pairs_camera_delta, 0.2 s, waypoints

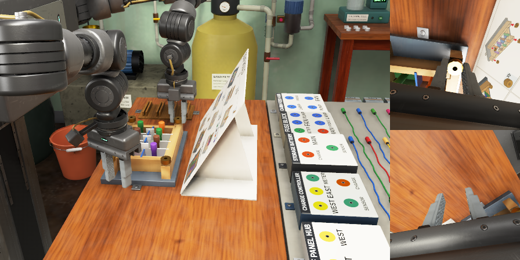R -168 105 904, 2 89 46, -83 -24 51, 38. L -53 -36 1283, 1 89 46, 98 7 -17, 25. Base. Camera 624, -2 -89 -45

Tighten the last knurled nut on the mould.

R: position x=+1 y=+0 z=+0 rotation rx=-0.4 ry=+0.4 rz=+0.3 | L: position x=+1 y=+1 z=+0 rotation rx=-0.1 ry=+0.0 rz=+0.1 grip=-25 | base forward=+0 left=+0 turn_left=+0.0
